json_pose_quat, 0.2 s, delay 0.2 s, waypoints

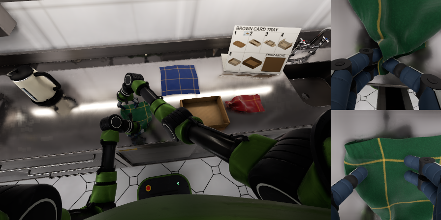R 595 142 39, 0 0 -100, 16 -99 0, 49, tips 0 -34 145, 12 32 146, -12 33 146. L 414 113 28, 10 0 -99, 0 -100 0, 0, tips 0 4 142, 12 -6 145, -12 -5 147. Base. Camera 98 -8 847, 48 -7 -88, -15 -99 0
{"right": {"position": [0.595, 0.142, 0.039], "rotation": [0.002, 0.997, 0.078, -0.001], "gripper": 0.049, "thumb": [0.000, -0.034, 0.145], "index": [0.012, 0.032, 0.146], "middle": [-0.012, 0.033, 0.146]}, "left": {"position": [0.414, 0.113, 0.028], "rotation": [0.002, 0.999, 0.001, 0.051], "gripper": 0.000, "thumb": [0.000, 0.004, 0.142], "index": [0.012, -0.006, 0.145], "middle": [-0.012, -0.005, 0.147]}, "base": [0.000, 0.000, 0.000]}

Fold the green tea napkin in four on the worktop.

{"right": {"position": [0.596, 0.140, 0.018], "rotation": [0.002, 0.997, 0.082, 0.000], "gripper": 0.050, "thumb": [0.000, -0.033, 0.145], "index": [0.012, 0.033, 0.147]}, "left": {"position": [0.415, 0.112, 0.028], "rotation": [0.001, 0.998, 0.001, 0.058], "thumb": [0.000, -0.018, 0.128], "index": [0.012, 0.012, 0.135], "middle": [-0.012, 0.018, 0.134]}}
